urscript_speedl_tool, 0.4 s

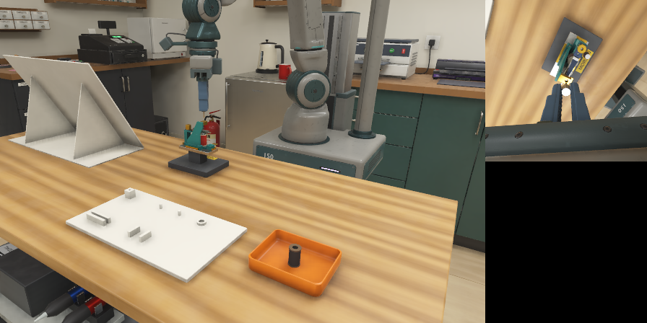R -94 182 862, -1 100 0, 0 0 100, 11. Base. Camera 353, 0 36 93, 100 -1 0

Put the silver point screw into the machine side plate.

speedl(in_tool([0.000, 0.000, 0.033, 0.00, 0.00, 0.00]), a=5)
rq_move(255)
set_base([0.000, 0.000, 0.000])
